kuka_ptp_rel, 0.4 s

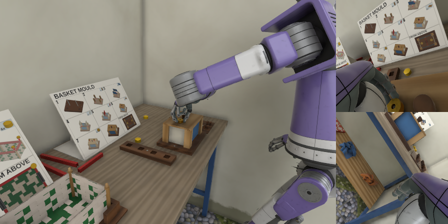R joints -54 19 -4 118 7 -1 -28, 96 -201 769, 31 -18 -93, 80 58 16, 96, tips 15 -12 123, 21 106 124, 4 106 125, -13 107 122. L joints 68 43 -81 115 26 -113 122, 426 215 937, 5 9 -99, -54 -84 -10, 22, tips 15 -27 124, 24 -65 125, 6 -64 125, -10 -41 59. Torso joints 515. Base. Camera -193 823 1303, 71 -61 -36, -64 -77 4

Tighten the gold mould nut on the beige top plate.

L: PTP_REL {A1 -2.01, A2 5.01, A3 0.38, A4 5.25, A5 -5.47, A6 8.34, A7 -10.94}
L: GRIP(6.8)
L: SET_thumb({thumb_x 0.0, thumb_y 0.0, thumb_z 0.7})
L: SET_ring({ring_x 0.0, ring_y -0.8, ring_z -1.5})
